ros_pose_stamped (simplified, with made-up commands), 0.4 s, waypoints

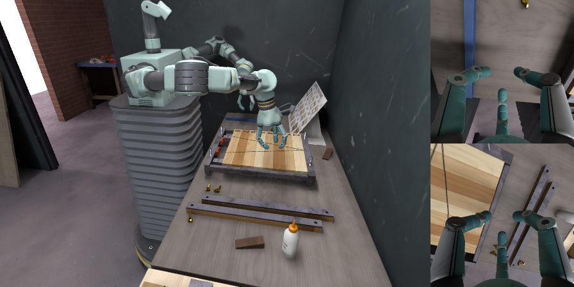R 581 -215 219, 25 1 -97, -15 -99 -4, 44, tips 0 -30 147, 25 15 146, -26 15 146. L 421 390 139, 10 0 -99, 61 -79 6, 48, tips 0 32 147, 27 -16 147, -28 -16 147. Base. Camera 555 -1047 663, -21 85 -48, 97 23 -3
right_pose: {position: {x: 0.5815, y: -0.2147, z: 0.2193}, orientation: {x: -0.989, y: 0.078, z: -0.123, w: 0.013}}
right_gripper: {position: 0.0435}
right_thumb: {thumb_x: 0.0000, thumb_y: -0.0303, thumb_z: 0.1467}
right_index: {index_x: 0.0252, index_y: 0.0152, index_z: 0.1461}
right_middle: {middle_x: -0.0258, middle_y: 0.0146, middle_z: 0.1462}
left_pose: {position: {x: 0.4208, y: 0.3903, z: 0.1393}, orientation: {x: 0.945, y: 0.323, z: 0.047, w: 0.018}}
left_gripper: {position: 0.0476}
left_thumb: {thumb_x: 0.0000, thumb_y: 0.0319, thumb_z: 0.1465}
left_index: {index_x: 0.0273, index_y: -0.0161, index_z: 0.1470}
left_middle: {middle_x: -0.0277, middle_y: -0.0158, middle_z: 0.1467}
base: {forward: 0.0000, left: 0.0000, turn_left: 0.000}

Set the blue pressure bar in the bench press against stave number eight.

right_pose: {position: {x: 0.5814, y: -0.2142, z: 0.2194}, orientation: {x: -0.989, y: 0.076, z: -0.122, w: 0.014}}
right_gripper: {position: 0.0430}
right_thumb: {thumb_x: 0.0000, thumb_y: -0.0302, thumb_z: 0.1463}
right_index: {index_x: 0.0255, index_y: 0.0152, index_z: 0.1462}
right_middle: {middle_x: -0.0259, middle_y: 0.0146, middle_z: 0.1462}
left_pose: {position: {x: 0.4291, y: 0.4884, z: 0.0808}, orientation: {x: 0.999, y: 0.045, z: 0.013, w: -0.001}}
left_gripper: {position: 0.0481}
left_thumb: {thumb_x: 0.0000, thumb_y: 0.0321, thumb_z: 0.1466}
left_index: {index_x: 0.0276, index_y: -0.0163, index_z: 0.1471}
left_middle: {middle_x: -0.0281, middle_y: -0.0155, middle_z: 0.1469}
base: {forward: -0.0004, left: -0.0006, turn_left: 0.000}
